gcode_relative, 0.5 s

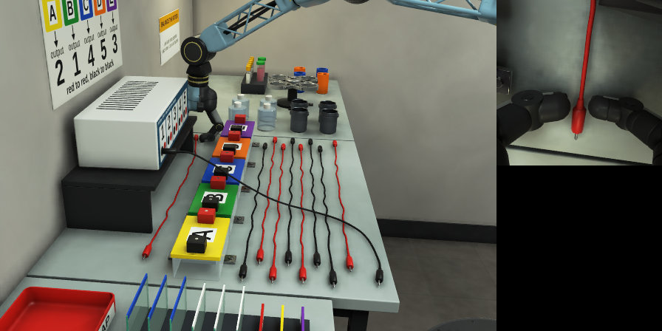R 983 -13 5, 6 -1 -100, 84 54 5, 16, tips 0 -20 158, 30 125 157, 0 18 160, -30 125 157. Base. Camera 214 1235 550, 39 -83 -39, -90 -44 2

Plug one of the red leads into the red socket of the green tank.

G91 G1 X0.8 Y-0.7 Z-2.6 A-0.1 B0.1 C-1.3 S6.5
M100 (thumb) 0.0 4.3 -0.3
M100 (middle) 0.0 -4.9 -0.1
